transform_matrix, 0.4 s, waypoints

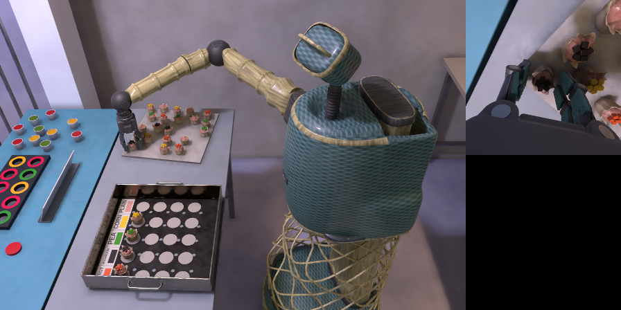R 774 -508 44, 1 0 -100, -99 -14 -1, 55. Base. Camera 530 1080 1261, -10 -75 -65, -98 18 -5
matrix: 0.139 -0.990 0.010 0.774 -0.990 -0.139 0.005 -0.508 -0.003 -0.010 -1.000 0.044; gripper: 0.055
base: 0.000 0.000 0.000

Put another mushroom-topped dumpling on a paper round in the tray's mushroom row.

matrix: 0.140 -0.990 0.012 0.774 -0.990 -0.140 0.005 -0.507 -0.004 -0.012 -1.000 0.042
